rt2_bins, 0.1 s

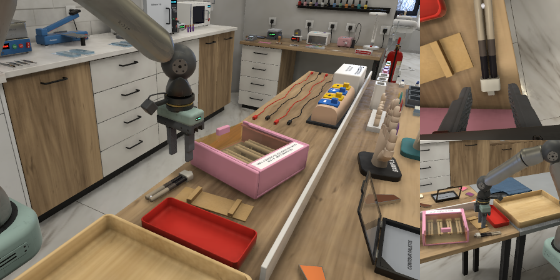R 406 -267 905, 3 0 -100, 16 99 1, 44. Camera -198 -680 1283, 79 44 -42, 50 -87 3

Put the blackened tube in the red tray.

0 129 128 124 128 128 128 154
